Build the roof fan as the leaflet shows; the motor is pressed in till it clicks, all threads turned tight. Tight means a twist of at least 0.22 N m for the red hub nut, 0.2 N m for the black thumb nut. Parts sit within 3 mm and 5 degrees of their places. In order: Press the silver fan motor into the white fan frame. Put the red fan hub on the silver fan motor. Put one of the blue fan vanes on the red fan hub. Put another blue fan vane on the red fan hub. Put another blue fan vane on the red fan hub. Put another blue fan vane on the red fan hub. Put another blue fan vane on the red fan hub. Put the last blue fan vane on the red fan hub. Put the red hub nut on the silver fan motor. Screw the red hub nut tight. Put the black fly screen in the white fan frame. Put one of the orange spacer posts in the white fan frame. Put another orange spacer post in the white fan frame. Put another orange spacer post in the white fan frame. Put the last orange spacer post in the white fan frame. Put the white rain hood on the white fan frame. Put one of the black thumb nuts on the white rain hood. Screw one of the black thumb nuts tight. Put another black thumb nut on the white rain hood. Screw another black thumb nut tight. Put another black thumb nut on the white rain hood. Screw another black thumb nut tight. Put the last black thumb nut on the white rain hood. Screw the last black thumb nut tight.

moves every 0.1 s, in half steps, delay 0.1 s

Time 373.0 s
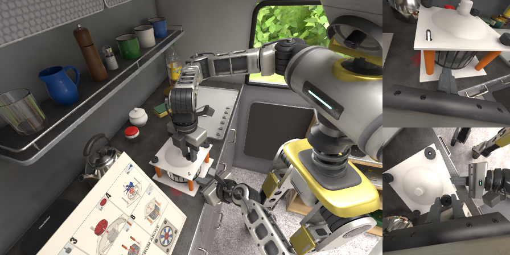C541 R486619350500600501581500441024e497576422 L490651352439550561571501571000e545609251

R494502472498478500500
R497506492500492500500
hold
hold
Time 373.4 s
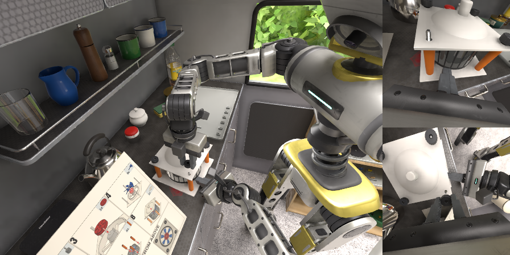C541 R485619344500600500589500454024e495576415 L490651352439550561571501571000e545609251

R498502500
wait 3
R498516500
R498530500
R496538500
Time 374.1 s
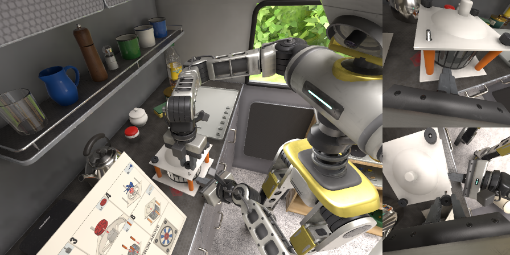C541 R485622344500600500589500454024e495576415 L490651352439550561571501571000e545609251

R496534500
R498524500
R498514500
R498510500
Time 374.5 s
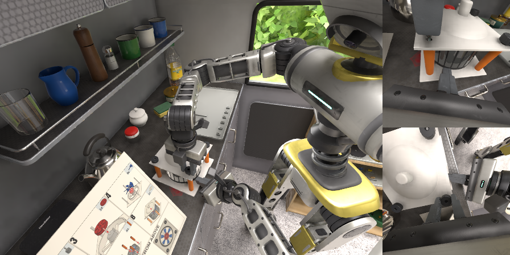C541 R484628344500600500589500453024e496580415 L490651352439550561571501571000e545609251

R498510500
R498512500
R498512500
hold
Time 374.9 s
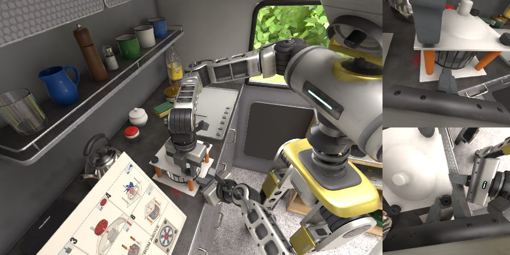C541 R484630344500600500589500453024e496581415 L490651352439550561571501571000e545609251

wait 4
R500504500
hold
hold
R498504500500548500500
R498504500500598500500
R498504500500616500500
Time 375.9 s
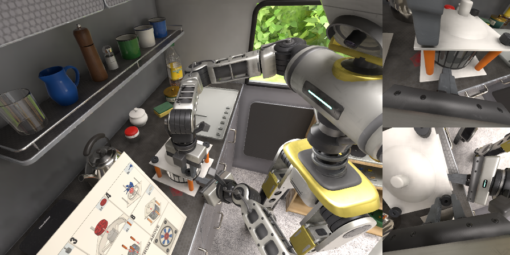C541 R484630344500600500581500442024e496581415 L490651352439550561571501571000e545609251

R500504500500618500500
R500504500500618500500
R498504500500618500500
R498504500500618500500e504514498
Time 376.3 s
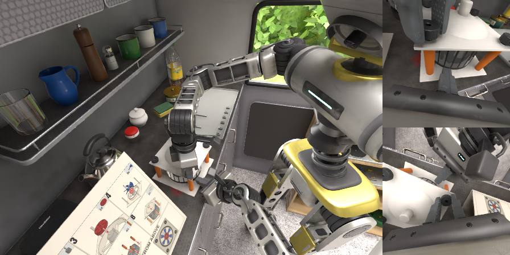C541 R484630344500600500508500400024e497585415 L490651352439550561571501571000e545609251

R498504500500618500500
R498504500500618500500
R498504500500618500500e500500502
R498504500500618500500
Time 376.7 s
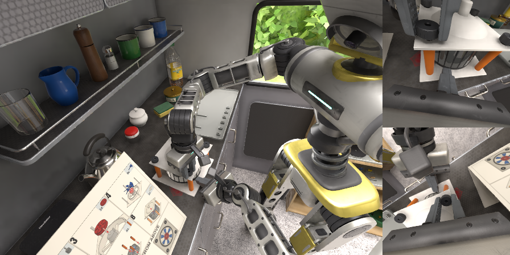C541 R484630344500600500429500430024e498588414 L490651352439550561571501571000e545609251

R498504500500618500500
R498504500500618500500e500498502
R498504500500618500500
R498504500500618500500e502504502
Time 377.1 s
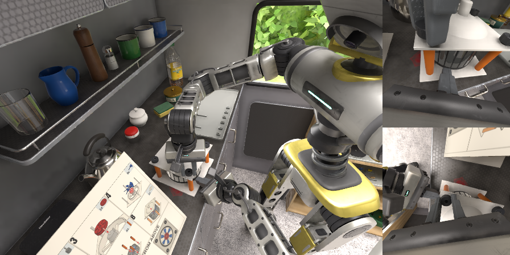C541 R484630344500600500401500510024e498588414 L490651352439550561571501571000e545609251

R500504500500618500500e498494502
R500504500500616500500
R500504500500616500500e502504500
R500504500500616500500e498496500
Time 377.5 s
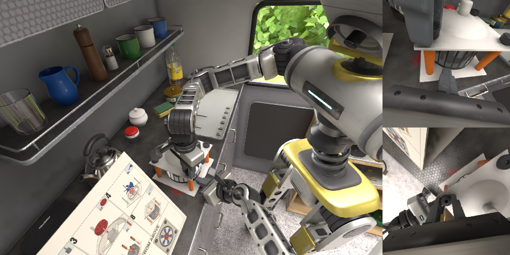C541 R484630344500600500444500583024e498588414 L490651352439550561571501571000e545609251

R498504500500616500500
R500504500500618500500e504510498
R500504500500618500500e500496500
R500504500500616500500
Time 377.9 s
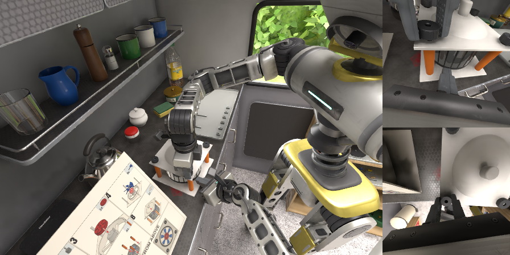C541 R484630344500600500528500596024e498589414 L490651352439550561571501571000e545609251

R500504500500616500500
R500504500500616500500e506518496
R500504500500608500500
R498504500500568500500
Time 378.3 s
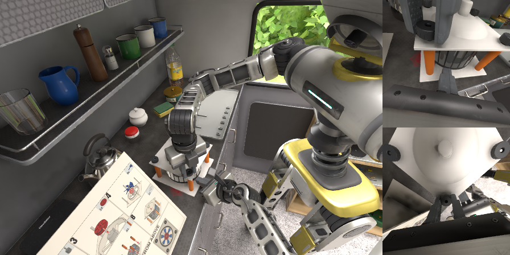C541 R484630344500600500592500540024e499590414 L490651352439550561571501571000e545609251

R498504500500526500500
hold
hold
R500504500500498500511
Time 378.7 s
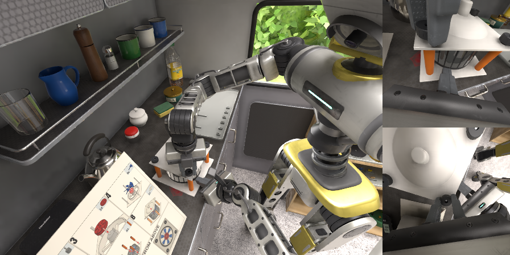C541 R484630344500600500600500510024e499592413 L490651352439550561571501571000e545609251

hold
hold
hold
R498500498500492500500
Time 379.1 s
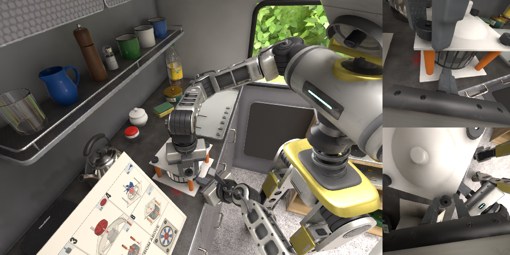C541 R485631344500600500599500510035e499592413 L490651352439550561571501571000e545609251

R498500500500452500500
R498500500500408500500
R498500500500388498500
R498500500500386498500e493478507
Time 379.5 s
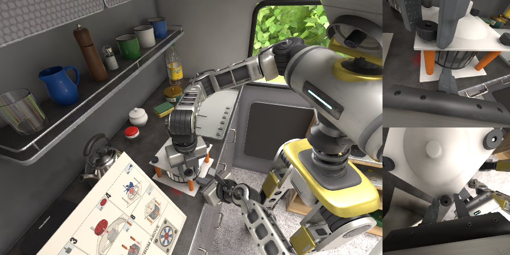C541 R485631344499600500590500544035e499590413 L490651352439550561571501571000e545609251

R498500502500386500500
R498500502500384500500
R498500500500384500500
R498500500500384500500e494478504
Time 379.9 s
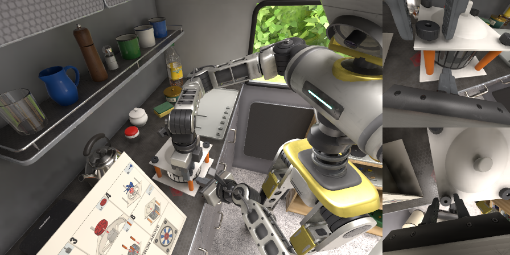C541 R485630345500600500525500597035e498586415 L490651352439550561571501571000e545609251

R500502500500384500500
R498500500500386500500
R498500500500386500500
R498502500500384500500
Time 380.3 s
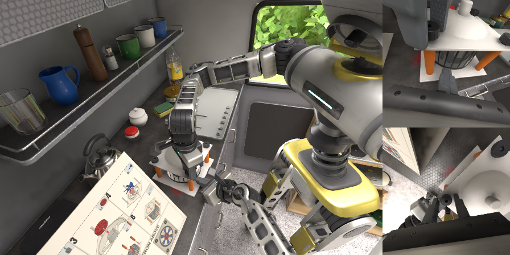C541 R485630344500600500442500582035e497582415 L490651352439550561571501571000e545609251

R498502500500384500500
R498502500500386500500
R498500500502386500500e494480499
R498500500502384500500
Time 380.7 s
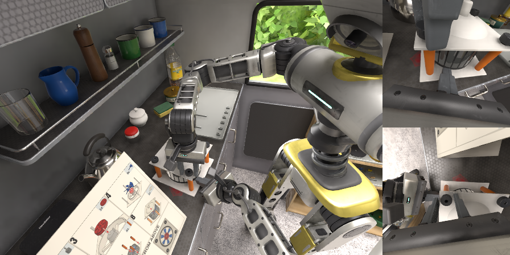C541 R484630344500600500400500509035e496580416 L490651352439550561571501571000e545609251

R498500500500384500500
R498502500500384500500
R498502500500384500500
R500502498500384498500
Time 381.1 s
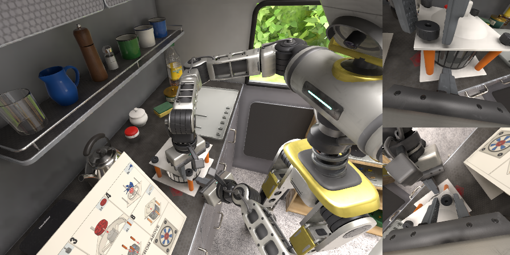C541 R484630345500600500429500430035e495577416 L490651352439550561571501571000e545609251

R500502500500386498500e498486500
R498500500500386500500
R498500500500384500500
R500502500500392500500
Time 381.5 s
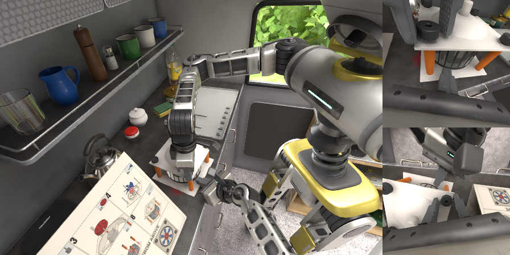C541 R484630344500600500507500400035e495574416 L490651352439550561571501571000e545609251

R498502500498432500500
hold
hold
hold
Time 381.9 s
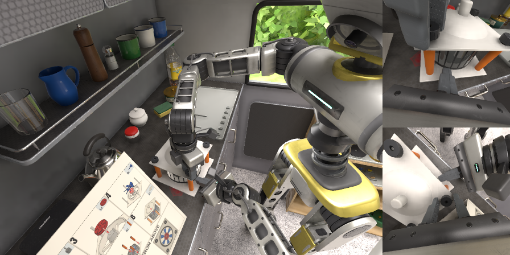C541 R484630345500600500556500417035e495574416 L490651352439550561571501571000e545609251

R498500500500500500465
hold
hold
hold
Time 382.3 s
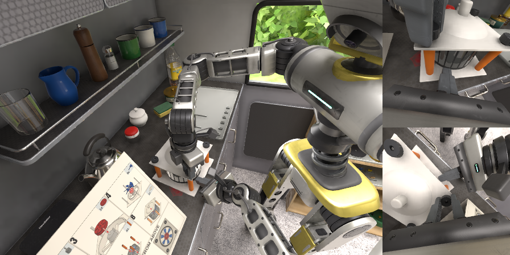C541 R484630345500600500556500417023e495574416 L490651352439550561571501571000e545609251

R498500500500526500500
R498502500500572500500
R498502500500604500500e500502498
R498500500500614500500
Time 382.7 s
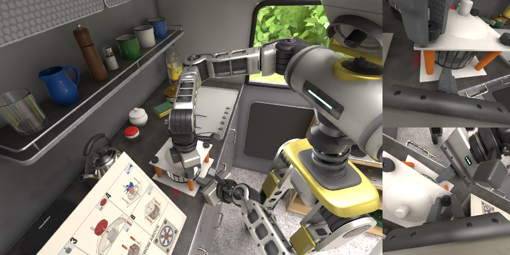C541 R485630344500600500524500403023e495575416 L490651352439550561571501571000e545609251

R498500500500616498500
R498500500500616498500
R498502502500616500500
R498502502500616500500
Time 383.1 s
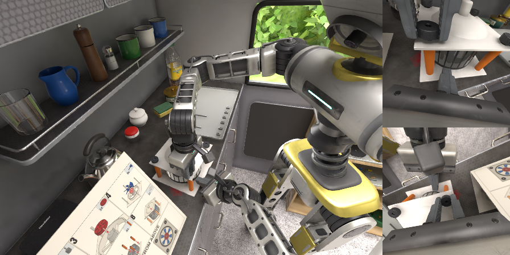C541 R484630344500600500442500419023e495576416 L490651352439550561571501571000e545609251

R498502502500614498500e500504498
R498500502500614498500
R500500502500616500500
R500500502500616500500
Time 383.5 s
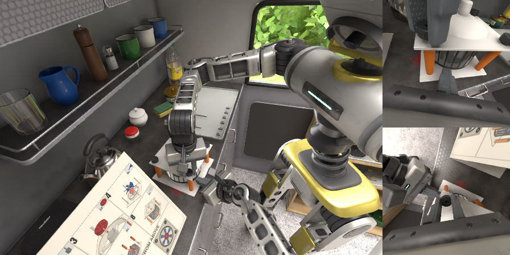C541 R484630344500600500400500492023e495578416 L490651352439550561571501571000e545609251

R500500502500616498500
R500500502500616500500
R500502502500616500500
R500502502500616500500e504512500
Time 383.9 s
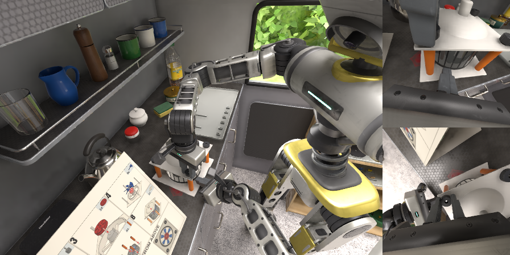C541 R484630344500600500429500571023e496582415 L490651352439550561571501571000e545609251

R502502502500614500500
R502500502500614500500
R502500502500616498500
R502500500500616498500e504514498
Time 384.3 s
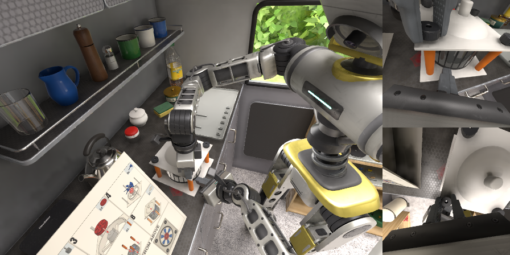C541 R484631344500600500508500600023e497585415 L490651352439550561571501571000e545609251

R502500500500614500500
R502500500500614500500
R502500500500616498500
R502500500498616500500e506516496
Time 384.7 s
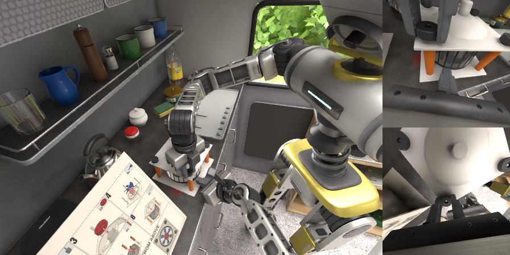C541 R484631345500600500581500558023e498589414 L490651352439550561571501571000e545609251

R500500500500590500500
R500500498500542500500
R500500498500510500500
hold
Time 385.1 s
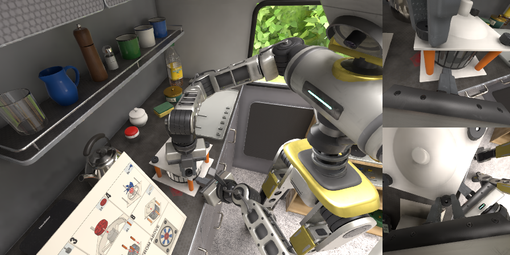C541 R484631345500600501599500510023e499591413 L490651352439550561571501571000e545609251

hold
R500500498498500498512
hold
hold
hold
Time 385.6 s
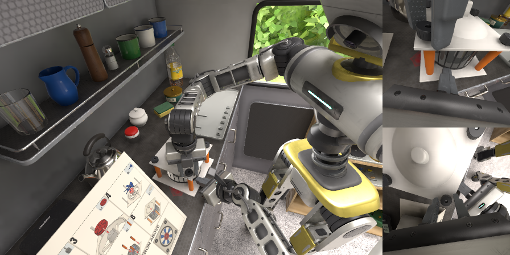C541 R484630344500600500599500510035e499591413 L490651352439550561571501571000e545609251

R498502502500474500500
R498502502500430500500
R498502500500398500500
R498502500500390500500
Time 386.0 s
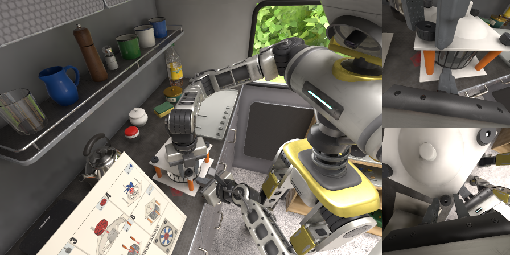C541 R485631344500600500594500534035e499590414 L490651352439550561571501571000e545609251

R498500500500388500500e492478505
R498500500500388500500
R498502500500388500500
R498502500500388500500
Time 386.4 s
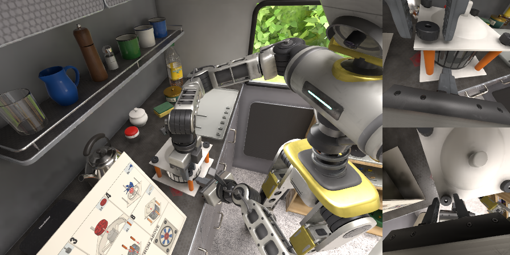C541 R485630344500600500538500593035e497586415 L490651352439550561571501571000e545609251

R498500500500386500500
R498500500500386500500e494478502
R500502500500388500500
R498500500500388500500
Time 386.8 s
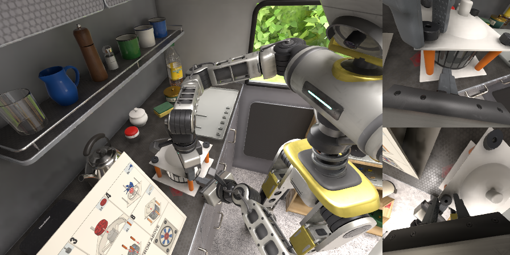C541 R485631344500600500455500589035e497583415 L490651352439550561571501571000e545609251

R498502500500388500500
R498502500500388500500
R498500500500388500500
R498500500500388500500e496482500
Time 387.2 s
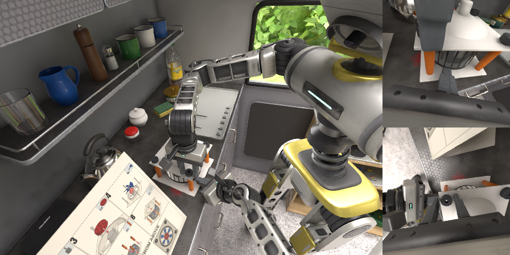C541 R485631344500600500404500526035e496580416 L490651352439550561571501571000e545609251

R498502500500388500500
R498502500500388500500
R498502500500386500500
R498500500500386500500
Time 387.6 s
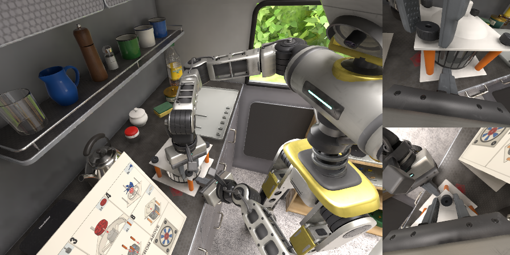C541 R485631344500600500416500445035e495577416 L490651352439550561571501571000e545609251

R498500500500388500500
R500502500500388500500e498488502
R500502500500388500500
R498500500500388500500
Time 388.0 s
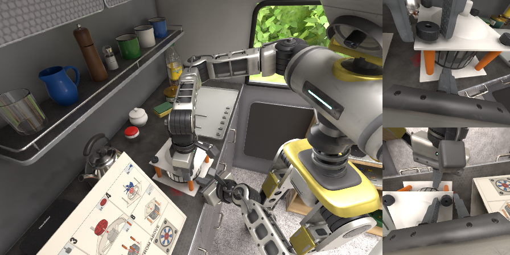C541 R485631344500600500486500401035e495575416 L490651352439550561571501571000e545609251

R498500500500388500500
R498500500500386500500
R498502500500412500500e498488500
R498502500500458500500
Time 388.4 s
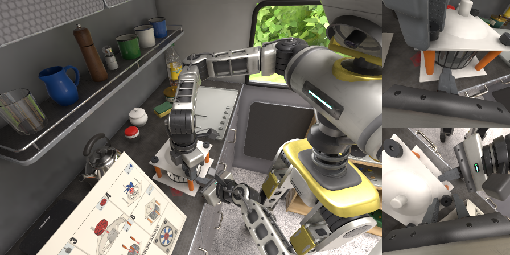C541 R484630344500600500565500424035e495574416 L490651352439550561571501571000e545609251

hold
hold
R498500500500500500465
hold
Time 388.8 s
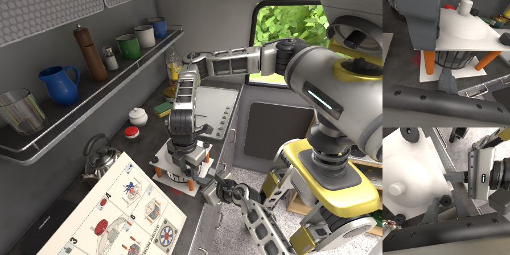C541 R484631344500600500578500437035e494572416 L490651352439550561571501571000e545609251

hold
hold
R500502500500508498500
R500502500500548500500
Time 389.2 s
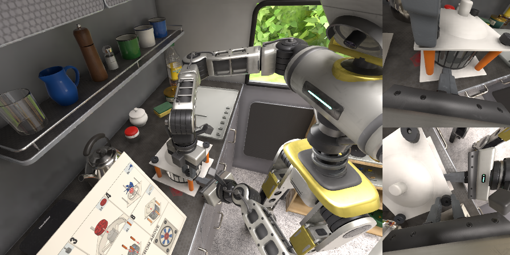C541 R484631344500600500578500437023e494572416 L490651352439550561571501571000e545609251

R500502500500590500500
R498502500500608500500
R498502500500612500500
R498502500500612500500e502508504
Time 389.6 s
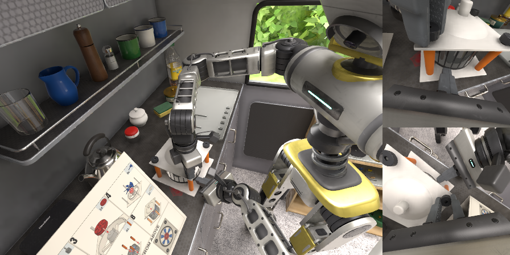C541 R484631344500600500533500406023e495574416 L490651352439550561571501571000e545609251

R498502500500612500500
R498502500500614500500
R498502502500614500500e502508504
R498502502500612500500
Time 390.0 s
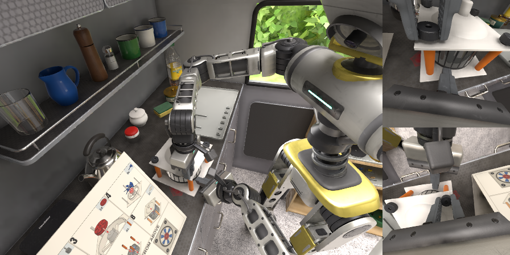C541 R484631344500600500451500413023e495576416 L490651352439550561571501571000e545609251

R498502502500612500500
R498502502500612500500
R500502502500614500500e502508500
R500502502500614500500
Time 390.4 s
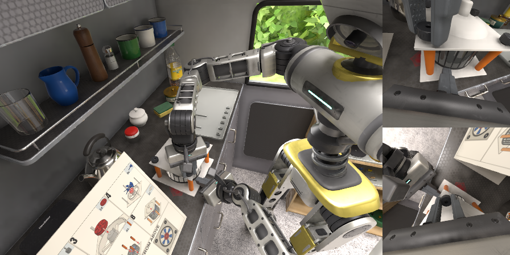C541 R484631344500600500402500478023e496579415 L490651352439550561571501571000e545609251

R500502502500612500500
R500502502500612500500
R500502502500612500500
R500502502500612500500e502510502
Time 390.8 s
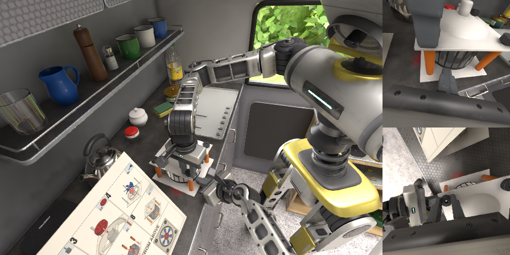C541 R484631344500600500419500559023e496581415 L490651352439550561571501571000e545609251

R500502502500614500500
R500502502500614500500
R500502502500612500500
R500502502500612500500
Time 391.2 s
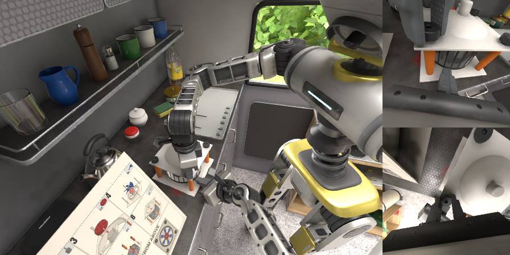C541 R484631344500600500491500600023e497584415 L490651352439550561571501571000e545609251

R500502500500612500500
R500502500500612500500e504512498
R500502500500612500500
R500502500500612500500
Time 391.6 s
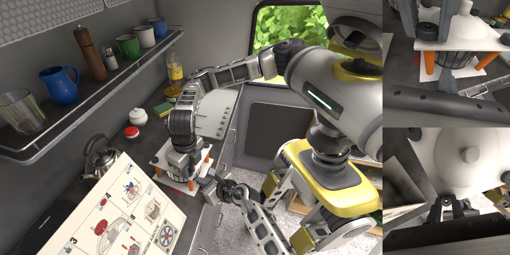C541 R484631344500600500568500573023e498588414 L490651352439550561571501571000e545609251

R500502500500606500500
R500502500500566498500
R500502500500524498500
hold
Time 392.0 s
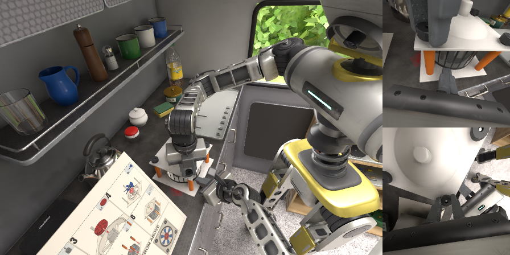C541 R484631344500600500599500512023e499592413 L490651352439550561571501571000e545609251

hold
R500502500500498500512
hold
hold
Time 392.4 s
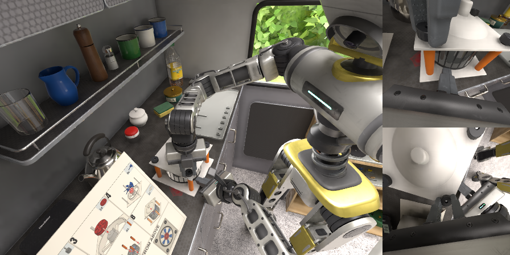C541 R484631344500600500599500510031e499592413 L490651352439550561571501571000e545609251

hold
R498500500500494498500
R498500500500454498500
R498500500500410500500
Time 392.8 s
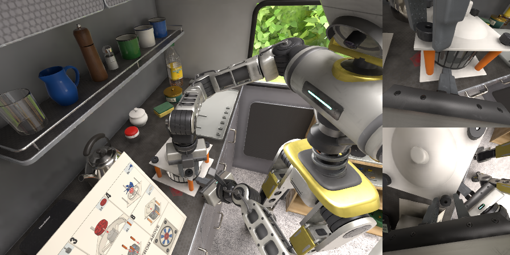C541 R485631344500600500599500512035e499592413 L490651352439550561571501571000e545609251

R496500500500392500500e493476507
R498500500500388500500
R498502500500388500500
R498502500500388500500
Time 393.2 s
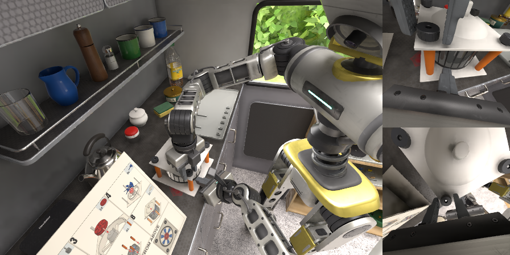C541 R484631344500600500565500576035e498588414 L490651352439550561571501571000e545609251

R498500500500388500500
R500502500500388500500e494478504
R498502500500386500500
R498500500500386500500
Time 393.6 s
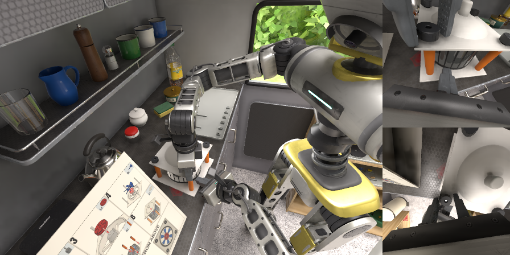C541 R485631344500600500486500599035e497584415 L490651352439550561571501571000e545609251

R498500500500388500500
R498500500500388500500
R498502500500388500500
R498502500500388500500
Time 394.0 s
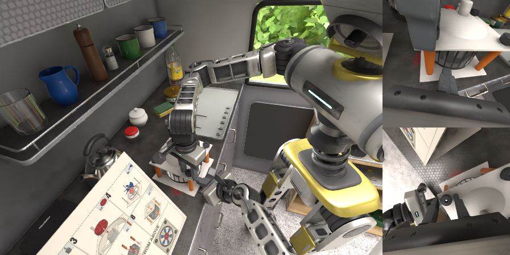C541 R485631344500600500416500555035e496581416 L490651352439550561571501571000e545609251

R498500500500388500500e496484502
R498502500502388500500
R498502500502388500500
R500502500500386500500
